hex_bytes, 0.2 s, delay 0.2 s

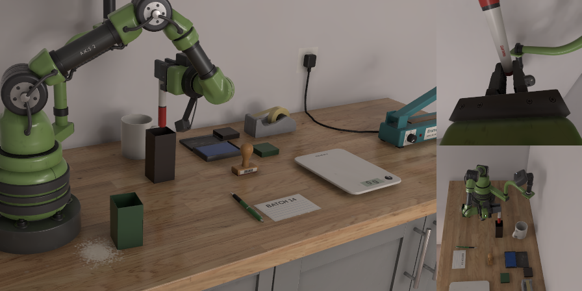R -96 318 1202, -66 0 75, -75 0 -66, 16. Camera 580, 2 38 93, 100 -6 0

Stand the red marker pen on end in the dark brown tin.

99E7FD801800800800E31
